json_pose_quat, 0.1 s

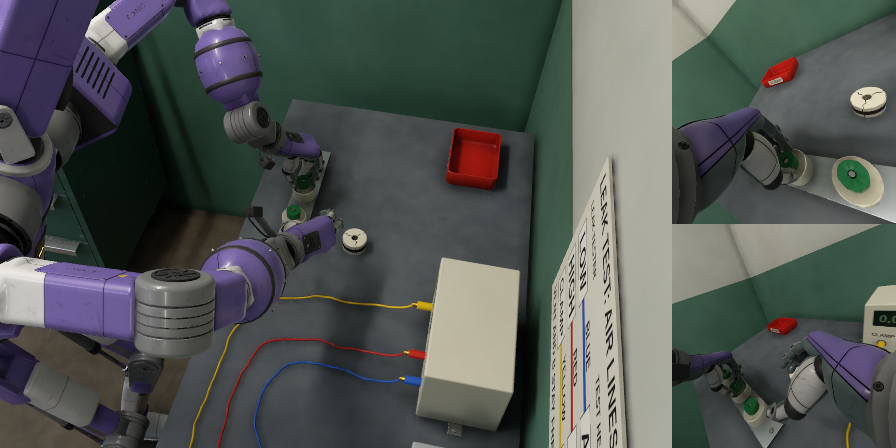R 481 145 934, -25 73 -64, 95 32 0, 57, tips 15 10 124, 24 82 125, 6 83 125, -10 40 66. L 457 324 859, 0 2 -100, -86 -51 0, 21, tips 15 -26 124, 24 -62 126, 5 -61 124, -11 -43 56. Base. Camera 590 -684 1937, -4 64 -77, 100 7 0
{"right": {"position": [0.481, 0.145, 0.934], "rotation": [0.346, -0.527, -0.736, -0.247], "gripper": 0.057, "thumb": [0.015, 0.010, 0.124], "index": [0.024, 0.082, 0.125], "middle": [0.006, 0.083, 0.125], "ring": [-0.010, 0.040, 0.066]}, "left": {"position": [0.457, 0.324, 0.859], "rotation": [0.006, -0.869, 0.494, 0.006], "gripper": 0.021, "thumb": [0.015, -0.026, 0.124], "index": [0.024, -0.062, 0.126], "middle": [0.005, -0.061, 0.124], "ring": [-0.011, -0.043, 0.056]}, "base": [0.000, 0.000, 0.000]}

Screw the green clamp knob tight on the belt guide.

{"right": {"position": [0.482, 0.145, 0.933], "gripper": 0.058, "index": [0.024, 0.083, 0.125], "ring": [-0.010, 0.041, 0.065]}, "left": {"position": [0.457, 0.323, 0.859], "rotation": [0.004, -0.753, 0.658, 0.001], "gripper": 0.005, "thumb": [0.020, -0.055, 0.114], "index": [0.022, -0.045, 0.120], "middle": [0.006, -0.052, 0.120]}}
